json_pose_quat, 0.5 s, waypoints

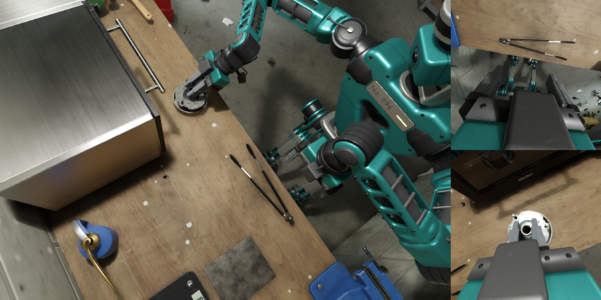R 487 -369 88, 66 -18 -73, -27 -96 -1, 24. L 409 25 197, 0 0 -100, 0 -100 0, 94. Camera 732 3 776, -31 -21 -93, -83 54 15
{"right": {"position": [0.487, -0.369, 0.088], "rotation": [0.048, 0.921, -0.130, 0.363], "gripper": 0.024}, "left": {"position": [0.409, 0.025, 0.197], "rotation": [0.000, 1.000, 0.000, 0.000], "gripper": 0.094}}

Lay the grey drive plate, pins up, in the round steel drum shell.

{"right": {"position": [0.485, -0.375, 0.075], "rotation": [0.049, 0.921, -0.130, 0.363], "gripper": 0.000}}
